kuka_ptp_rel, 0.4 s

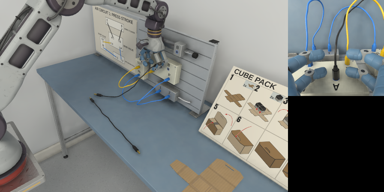R joints 2 38 71 0 69 -90, 973 -22 183, 2 -1 -100, 3 100 0, 35, tips 18 -26 131, 18 25 130, -18 25 130, -18 -25 130. Torso joints 334. Base. Camera 333 -640 635, 57 59 -57, 74 -67 5

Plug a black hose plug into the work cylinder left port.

PTP_REL {A1 -0.34, A2 -7.40, A3 9.06, A4 0.25, A5 -7.04, A6 15.11}
GRIP(34.3)
SET_thumb({thumb_x 0.4, thumb_y 2.4, thumb_z -0.6})
SET_index({index_x 0.0, index_y -2.2, index_z 0.7})
SET_middle({middle_x 0.0, middle_y -1.9, middle_z 0.3})
SET_ring({ring_x 0.0, ring_y 1.4, ring_z 0.5})
